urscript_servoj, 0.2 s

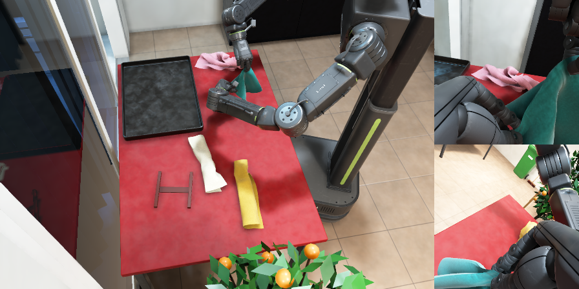R joints 80 9 -89 74 119 -69 -64, 449 105 217, -8 3 -100, -53 85 7, 0, tips 12 29 106, 20 40 105, 7 43 107, -9 36 47, -18 35 43. L joints 46 44 -61 74 123 -64 -25, 488 141 129, -55 -53 -64, -70 72 0, 0, tips 13 -29 105, 20 -41 105, 4 -39 106, -8 -36 47, -18 -35 43. Torso joints 759. Base. Camera 330 1171 1161, 13 -58 -81, -97 -23 1
servoj([1.4045, 0.1499, -1.5562, 1.2829, 2.0740, -1.1989, -1.1217]) # right
rq_move(255) # right
set_thumb([0.012, 0.029, 0.106]) # right
set_index([0.020, 0.040, 0.105]) # right
set_middle([0.007, 0.043, 0.107]) # right
set_ring([-0.009, 0.036, 0.047]) # right
set_little([-0.018, 0.035, 0.043]) # right
servoj([0.8103, 0.7663, -1.0570, 1.2942, 2.1463, -1.1190, -0.4315]) # left
rq_move(255) # left
set_thumb([0.013, -0.029, 0.105]) # left
set_index([0.020, -0.041, 0.105]) # left
set_middle([0.004, -0.039, 0.106]) # left
set_ring([-0.008, -0.036, 0.047]) # left
set_little([-0.018, -0.035, 0.043]) # left
set_torso([0.759])
set_base([0.000, 0.000, 0.0000])

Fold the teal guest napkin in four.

set_thumb([0.014, 0.047, 0.100]) # right
set_index([0.019, 0.037, 0.103]) # right
set_middle([0.005, 0.034, 0.103]) # right
set_little([-0.018, 0.034, 0.043]) # right
set_thumb([0.014, -0.044, 0.101]) # left
set_index([0.019, -0.036, 0.104]) # left
set_middle([0.004, -0.033, 0.102]) # left
set_little([-0.018, -0.034, 0.044]) # left
